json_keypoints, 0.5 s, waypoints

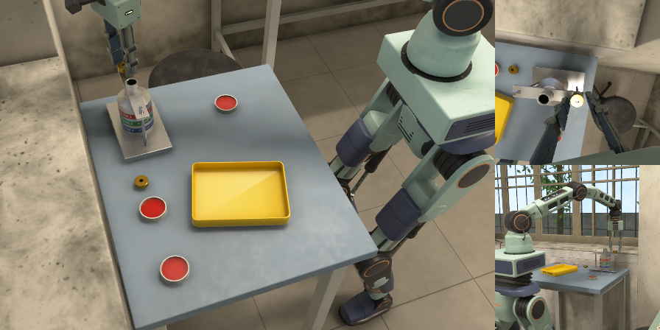R 658 -240 150, 1 -1 -100, 42 -91 1, 39. Base. Camera 733 699 929, -24 -58 -78, -95 32 5
{"arm": {"points": [656.8, -239.6, 270.2, 645.3, -213.6, 149.9, 670.5, -267.3, 150.5]}, "base": [0.0, 0.0, 0.000]}

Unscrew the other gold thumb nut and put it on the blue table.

{"arm": {"points": [656.9, -239.8, 270.9, 675.3, -216.1, 151.0, 640.7, -264.4, 150.8]}, "base": [-0.1, 0.1, 0.000]}
